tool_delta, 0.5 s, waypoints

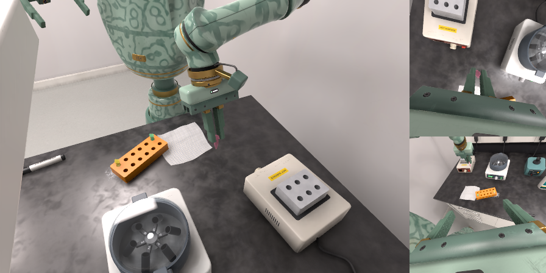R -365 206 673, 61 62 -50, -62 -2 -78, 110. L 18 377 399, 15 95 -26, -87 0 -50, 12. Camera 540, -1 69 72, 100 2 0

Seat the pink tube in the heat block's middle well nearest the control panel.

R500500500 L633391545500501500496
